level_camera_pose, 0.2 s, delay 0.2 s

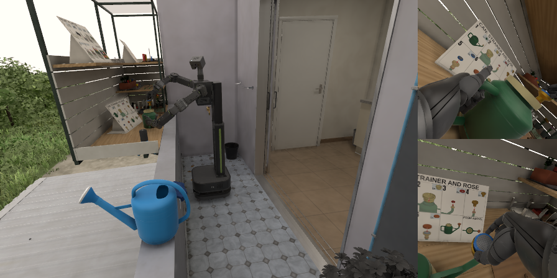R -647 352 2257, -21 89 -41, -89 0 46, 25, tips 14 13 104, 13 64 105, 6 37 57, -9 34 50, -18 34 46. L -594 495 1999, -10 -1 100, 100 1 10, 0, tips 57 -79 67, 19 -36 49, 4 -35 44, -10 -35 44, -24 -39 53. Base. Camera 594, -2 34 94, 100 5 0
R338588814479589459411500546025t500500500i500500500m500500500r500500500l500500500 L351624750490499600600501510000t500500500i500500500m500500500r500500500l500500500 B500500500

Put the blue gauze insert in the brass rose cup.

R339588814479589459411500546010t500506500i500495499l501499500 L351624750491500600600500509000t497498500i500498498m500497499r500499498l500500498
